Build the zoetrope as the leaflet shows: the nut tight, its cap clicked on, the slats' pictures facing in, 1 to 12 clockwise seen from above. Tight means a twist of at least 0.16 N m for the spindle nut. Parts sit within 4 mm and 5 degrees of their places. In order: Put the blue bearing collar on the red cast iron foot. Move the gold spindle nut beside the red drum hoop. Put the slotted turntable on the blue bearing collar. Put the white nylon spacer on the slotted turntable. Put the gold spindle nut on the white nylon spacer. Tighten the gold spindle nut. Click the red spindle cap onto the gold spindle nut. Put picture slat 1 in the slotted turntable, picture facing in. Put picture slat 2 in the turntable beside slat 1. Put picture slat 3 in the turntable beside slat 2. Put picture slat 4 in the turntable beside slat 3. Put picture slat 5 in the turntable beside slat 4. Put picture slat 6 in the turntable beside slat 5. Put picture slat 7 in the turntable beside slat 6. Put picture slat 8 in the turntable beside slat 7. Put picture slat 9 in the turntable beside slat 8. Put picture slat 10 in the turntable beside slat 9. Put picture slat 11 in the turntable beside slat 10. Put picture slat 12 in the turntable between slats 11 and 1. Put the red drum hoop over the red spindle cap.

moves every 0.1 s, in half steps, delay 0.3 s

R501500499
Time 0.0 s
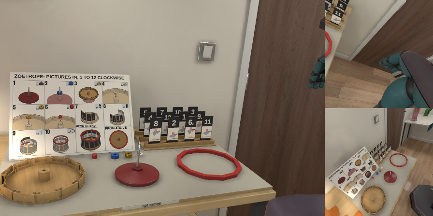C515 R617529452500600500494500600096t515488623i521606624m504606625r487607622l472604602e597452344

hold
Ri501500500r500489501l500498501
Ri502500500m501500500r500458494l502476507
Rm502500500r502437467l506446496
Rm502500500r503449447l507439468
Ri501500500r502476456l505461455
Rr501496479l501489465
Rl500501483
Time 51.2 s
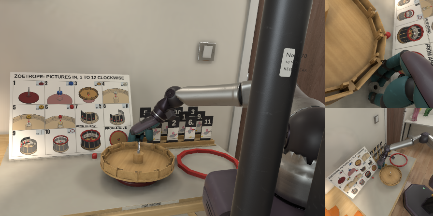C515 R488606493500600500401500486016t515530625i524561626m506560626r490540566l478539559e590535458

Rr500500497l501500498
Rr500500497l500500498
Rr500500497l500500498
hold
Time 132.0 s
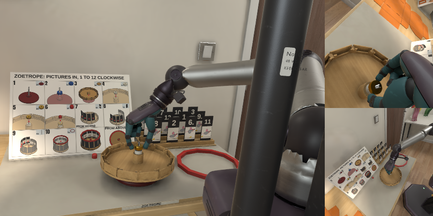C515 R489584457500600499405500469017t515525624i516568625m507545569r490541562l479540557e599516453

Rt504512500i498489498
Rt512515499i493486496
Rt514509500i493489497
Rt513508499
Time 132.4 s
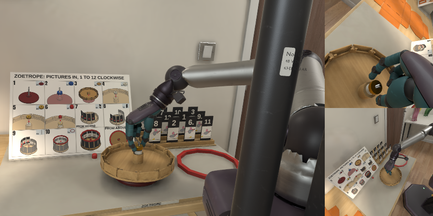C515 R489584457500600499405500469007t498531625i531561625m507545569r490541562l479540557e599516453

Ri494490496
Rt513510497i494489495
Rt514510497i494489495
Rt515511497i494489495
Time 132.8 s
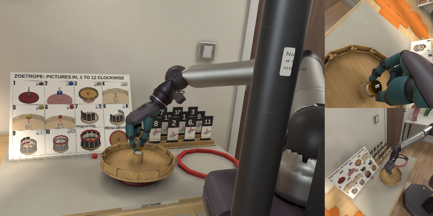C515 R489584457500600499405500469002t502534625i527559625m507545569r490541562l479540557e599516453

Rt515512496i494489495
Rt515513496i495488495
Ri496487495
Rt508497501i497502500
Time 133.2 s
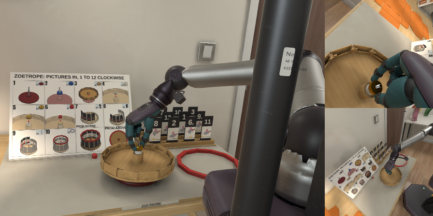C515 R489584457500600499405500469005t503532624i523560625m507545569r490541562l479540557e599516453

Rt508495501i498504500
Rt507492501i500506500
Rt502496500i502504500
Rt493499500i507501500
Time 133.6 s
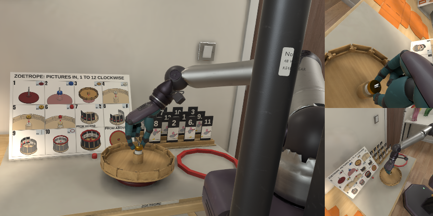C515 R488584457500600500405500469009t508530624i515564625m507545569r490541562l479540557e599516453

Rt487504500i512497500
Rt486507500i513493500
Rt492509500i509492500
Rt501511500i501490499
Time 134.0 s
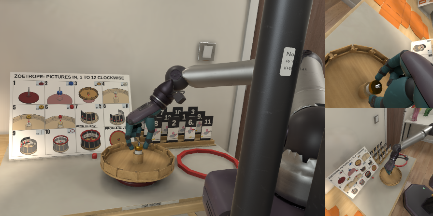C515 R489584457500600499405500469017t511525625i518568625m507545569r490541562l479540557e599516453

Rt509514499i494487497
Rt512514498i492486495
Rt513509499i493489496
Rt513508499i495490496
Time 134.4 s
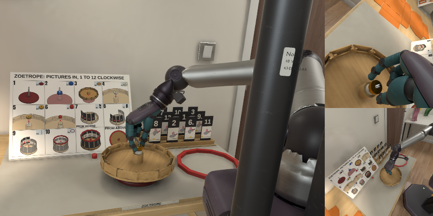C515 R489584457500600499405500469004t499533625i531559625m507545569r490541562l479540557e599516453

Ri495490496
hold
Rt513510498i495490495
Ri495489496
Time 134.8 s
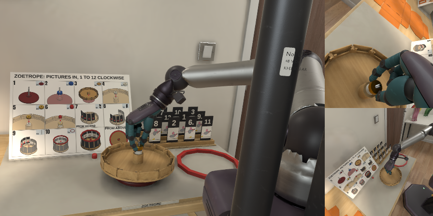C515 R489584457500600499405500469002t502534625i527558625m507545569r490541562l479540557e599516453

Ri495489495
Rt513511498
hold
Rt502497500i499503500
Rt500495500i501505500
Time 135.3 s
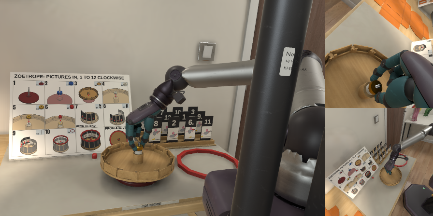C515 R489584457500600499405500469004t503533624i525560625m507545569r490541562l479540557e599516453

Ri502505500
Rt498498500i503502500
Rt495501500i504499500
Rt494504500i505496500
Ri504496500
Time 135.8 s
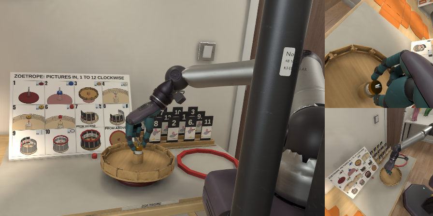C515 R489584457500600499405500469011t504529624i526564625m507545569r490541562l479540557e599516453

Rt501507500i500494499
Rt508511500i495489498
Rt513514499i492486496
Rt514509500i493489497
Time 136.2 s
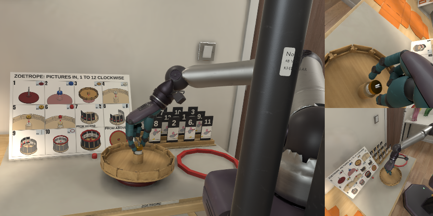C515 R489584457500600499405500469007t498531625i531562625m507545569r490541562l479540557e599516453

Rt513508499
hold
Ri495490496
hold
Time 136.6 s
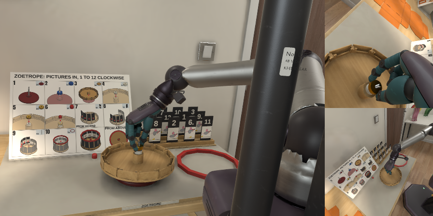C515 R489584457500600499405500469001t501535625i528558625m507545569r490541562l479540557e599516453

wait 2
Rt512510499
hold
Rt510513497i496488495
Rt505507499i498494497
Rt499498500i502501499
Rt497496500i503504500
Rt501494500i500505500
Rt506493500i495507500
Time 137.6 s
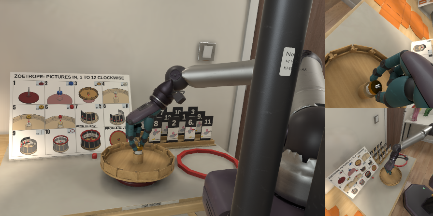C515 R489584457500600499405500469002t502535624i526559625m507545569r490541562l479540557e599516453

Rt512493500i490506500
Rt512495500i489504500
Rt499501500i501499500
Rt503500500i497501500m499499504r500500502l500500501
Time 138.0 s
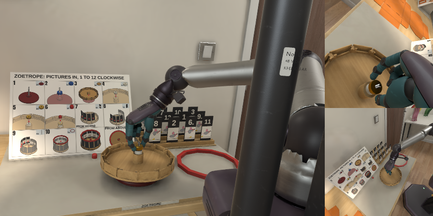C515 R489584457500600499405500469010t502529624i527564625m507545569r490541562l479540557e599516453

Rt504499500i497501500r500499503l500500502
Rt506498500m499499504r500500502
Rt503496500i498505501m500500504l500499501
Rt500487502i501512502m499501516
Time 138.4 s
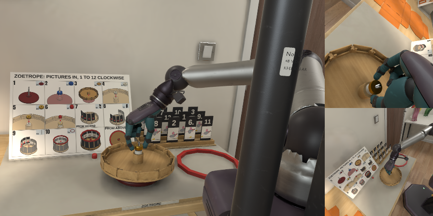C515 R489584457500600499405500469015t509526625i521567625m507545570r490541563l479540557e599516453

Rt500477502i504525502m499519539l500499501
Rt500473500i506528500m498551547r500499501
Rt501476497i505522497m501555534
Rt500485496i504512497m501540512
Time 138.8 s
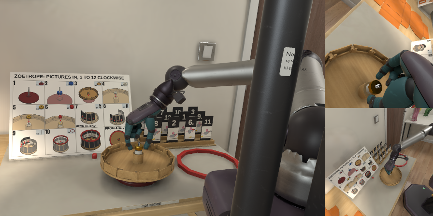C515 R489584457500600499405500469028t515517626i517578627m505543584r490541565l478539559e599516453

Rm502521500
hold
hold
hold
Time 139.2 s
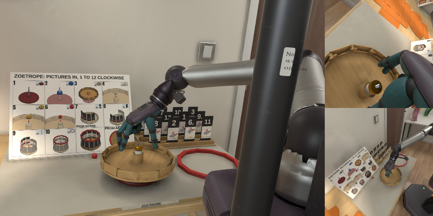C515 R489584457500600499405500469093t515491624i522602626m505597626r490540566l478539559e599516453

hold
hold
hold
hold
hold
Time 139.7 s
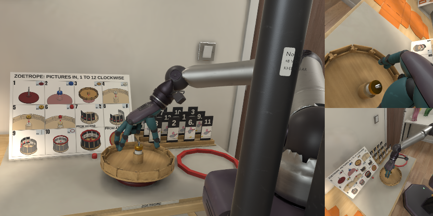C515 R489584457500600499405500469096t515488623i523606624m507606625r490540566l478539559e599516453

R501500499500494500500t500513502i500493501m500492500e501516504
R503500497500486500500t500518502i500488501m500487500
R503500497501474501500t500516501i500487500m500487500
R504500499501466501500t500512500i501489500m500488500
R504500499501466501500t500512500i501488500m500488500
R504500499500472500500t500515500i500488500m500488500
R503500497500482500500t500513500i500488500m500488500
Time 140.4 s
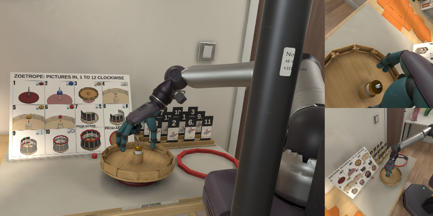C515 R489584457500600500407500463075t515504625i523594625m506594625r490540566l478539559e599519453

Ri500488500m500488500
Rt500502500i500495500m500495500
Rt500501500i500495500m500495500
Rt501505499i499497499
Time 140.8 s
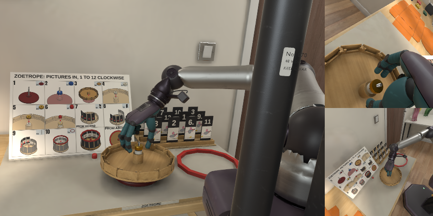C515 R489584457500600500415500448045t515519625i524579625m506580625r490540566l478539559e597523455

Rt500503500i500495500m500496500
Rt500504500i500495500m500495500
Rt500503500m500495500
Rt500504500i500495500m500495500
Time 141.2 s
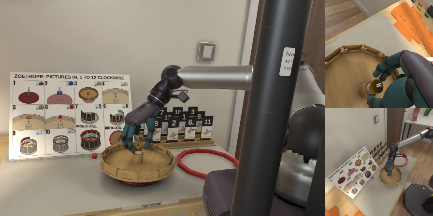C515 R489584457500600500415500447032t515524624i523570625m506571625r490540566l478539559e596523455

Rt500504500i500495500m500495500
Rt500504500i500495500m500495500
Rt500499500i500499500m500498500
Rt501510497i499495498m500496498r500500499l501500499
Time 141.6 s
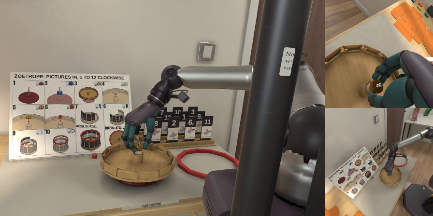C515 R489584457500600500415500447022t515528624i524565625m506565625r490540566l478539559e596523455

Rt502521493i498490497m499491496r500500497l501500497
Rt503528489i498486495m499488494
Rr500500497
Ri498486495m500487495r500500497l501501497
Rt502526490m500488495
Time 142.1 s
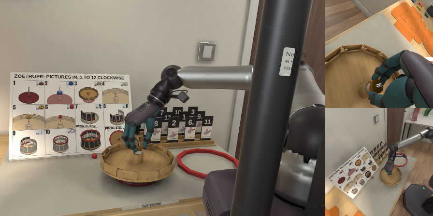C515 R489584457500600500415500447018t515530624i524563625m506563625r490540564l479539558e596523455

Rr500500497
Rr500500497l500500498
hold
R501498499500502500500
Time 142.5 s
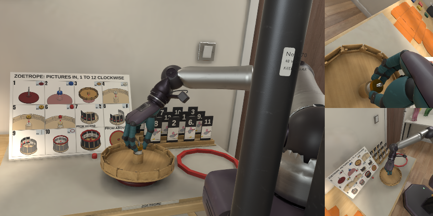C515 R489584457500600500415500447017t516531624i524563625m506563625r490540561l479540554e596524455

R501498499500514500500r500501498l500501499
R501498499500526500500
R503498497500538500500e519470488
R501498499500542500500r499501499l500501499
